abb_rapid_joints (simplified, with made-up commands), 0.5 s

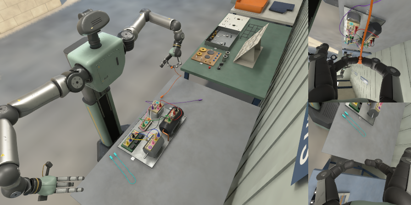R joints 22 103 -30 74 -83 49 40, 373 -612 323, 24 52 -82, 80 36 47, 22, tips 0 -20 129, 23 103 129, 0 19 131, -23 102 129. L joints 78 108 -79 119 -62 45 -53, 351 380 317, 17 -72 -67, 97 24 -2, 6, tips 0 14 128, 23 -81 144, 0 -10 131, -23 -78 145. Torso joints 819. Base. Camera 905 -640 1247, -38 54 -75, 84 55 -4
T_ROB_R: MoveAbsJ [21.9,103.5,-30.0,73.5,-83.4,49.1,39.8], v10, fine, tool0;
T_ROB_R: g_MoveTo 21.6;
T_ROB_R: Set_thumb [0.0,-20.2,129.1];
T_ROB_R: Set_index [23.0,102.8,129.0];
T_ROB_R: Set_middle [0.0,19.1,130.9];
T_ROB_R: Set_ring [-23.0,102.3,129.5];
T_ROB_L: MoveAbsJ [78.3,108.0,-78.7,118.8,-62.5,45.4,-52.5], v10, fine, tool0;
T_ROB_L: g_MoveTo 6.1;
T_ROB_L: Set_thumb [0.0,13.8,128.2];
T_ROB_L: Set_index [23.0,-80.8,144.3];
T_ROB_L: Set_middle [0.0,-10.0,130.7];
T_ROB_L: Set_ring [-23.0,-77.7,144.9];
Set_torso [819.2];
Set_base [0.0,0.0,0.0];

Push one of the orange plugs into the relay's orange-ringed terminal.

T_ROB_R: MoveAbsJ [22.1,103.3,-30.2,73.5,-83.2,48.9,39.9], v10, fine, tool0;
T_ROB_R: g_MoveTo 21.7;
T_ROB_R: Set_thumb [0.0,-20.3,129.0];
T_ROB_R: Set_index [23.0,102.8,129.2];
T_ROB_R: Set_middle [0.0,19.2,130.9];
T_ROB_R: Set_ring [-23.0,102.5,129.5];
T_ROB_L: MoveAbsJ [90.3,114.6,-72.2,120.1,-61.9,56.8,-28.5], v300, fine, tool0;
T_ROB_L: g_MoveTo 0.0;
T_ROB_L: Set_thumb [0.0,1.2,120.8];
T_ROB_L: Set_index [23.0,-80.7,144.4];
T_ROB_L: Set_middle [0.0,11.2,116.3];
T_ROB_L: Set_ring [-23.0,-77.8,144.8];
Set_torso [821.1];
